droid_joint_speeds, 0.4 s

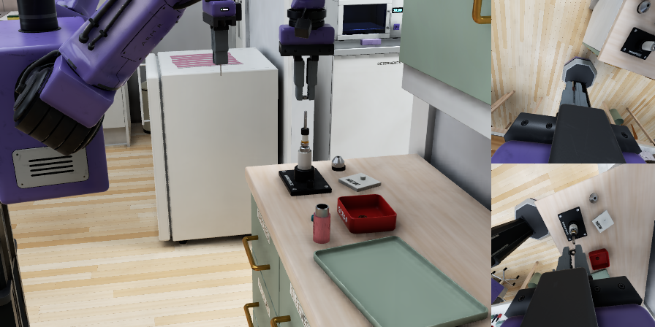R joints 141 16 48 88 -12 -91 0, 505 -74 187, 0 0 -100, 96 -27 0, 11. L joints 152 41 53 114 -15 -101 87, 403 158 217, 0 0 -100, 0 -100 0, 5. Torso joints 777. Base. Camera 90 -1077 467, 26 89 -36, 96 -29 -2

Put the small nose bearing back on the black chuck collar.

[-0.05, -0.01, -0.03, 0.05, -0.08, 0.12, -0.02, 1.00, 0.00, 0.00, 0.00, 0.00, 0.00, 0.00, 0.00, 1.00, 0.000, 0.000, 0.000, 0.000]
